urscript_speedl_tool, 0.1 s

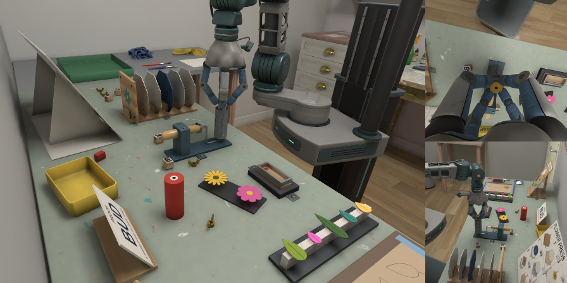R 39 272 747, 0 100 0, 0 0 -100, 20, tips 0 -20 157, 20 0 157, 0 20 157, -19 0 156. Camera 411, 2 48 88, 100 -4 0

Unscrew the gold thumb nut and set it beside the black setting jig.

speedl(in_tool([0.004, 0.002, 0.000, 0.00, 0.02, -2.27]), a=5)
rq_move(246)
set_thumb([0.000, 0.000, 0.000])
set_index([0.000, 0.000, 0.000])
set_middle([0.000, 0.000, 0.000])
set_ring([0.000, 0.000, 0.000])
